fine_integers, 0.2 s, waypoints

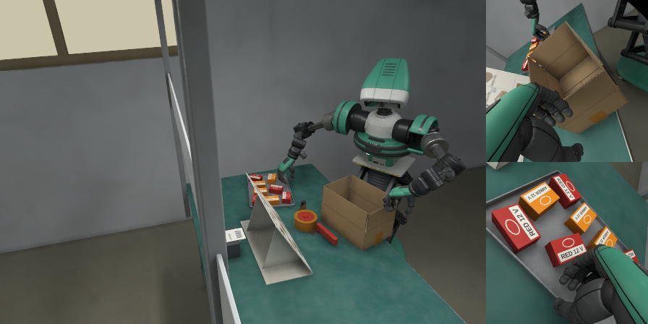R 426 -327 51, -17 11 -98, 83 -52 -21, 19, tips 15 30 124, 21 65 125, 4 64 125, -12 63 121, -28 66 110. L 567 322 218, 1 0 -100, 25 97 0, 40, tips 15 -19 124, 21 -74 126, 4 -74 125, -12 -75 121, -27 -77 110. Base. Camera 1767 699 1021, -62 -64 -45, -70 71 -5
42648,-32680,5146,-25819,-14361,1415,1933,1508,2974,12405,2068,6458,12535,355,6356,12495,-1221,6339,12138,-2788,6561,10962,56701,32188,21804,4015,31064,-45,3986,1518,-1943,12438,2109,-7439,12563,404,-7421,12549,-1230,-7482,12122,-2714,-7666,10953,0,0,0

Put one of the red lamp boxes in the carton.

42667,-32680,8611,-25802,-14368,1434,1905,1568,2956,12401,2057,6443,12523,370,6352,12515,-1219,6345,12135,-2793,6565,10960,56706,32201,21797,4014,31063,-48,4034,1511,-1970,12440,2102,-7481,12558,408,-7475,12545,-1227,-7485,12119,-2720,-7678,10952,-6,1,0
